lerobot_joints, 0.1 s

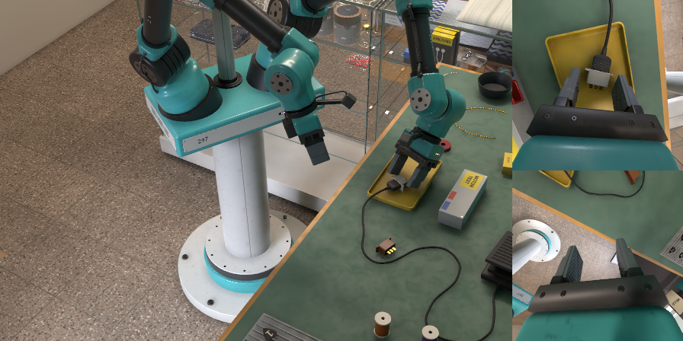R joints -24 31 102 -25 37 -32, 646 -64 180, 30 18 -94, 91 -34 22, 56. L joints -3 43 91 22 41 -94, 670 157 26, 11 -57 -82, -98 -18 -1, 54. Camera 1705 -646 1183, -70 29 -66, 43 90 -6
{"right_j1.pos": -23.8, "right_j2.pos": 31.3, "right_j3.pos": 102.2, "right_j4.pos": -25.3, "right_j5.pos": 36.7, "right_j6.pos": -31.6, "right_grip.pos": 59, "left_j1.pos": -2.9, "left_j2.pos": 43.1, "left_j3.pos": 90.8, "left_j4.pos": 22.3, "left_j5.pos": 40.9, "left_j6.pos": -94.4, "left_grip.pos": 58}

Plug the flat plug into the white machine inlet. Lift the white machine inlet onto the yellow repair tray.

{"right_j1.pos": -23.9, "right_j2.pos": 31.3, "right_j3.pos": 102.2, "right_j4.pos": -25.3, "right_j5.pos": 36.7, "right_j6.pos": -31.6, "right_grip.pos": 59, "left_j1.pos": -2.9, "left_j2.pos": 42.2, "left_j3.pos": 90.8, "left_j4.pos": 21.9, "left_j5.pos": 41.8, "left_j6.pos": -93.9, "left_grip.pos": 58}
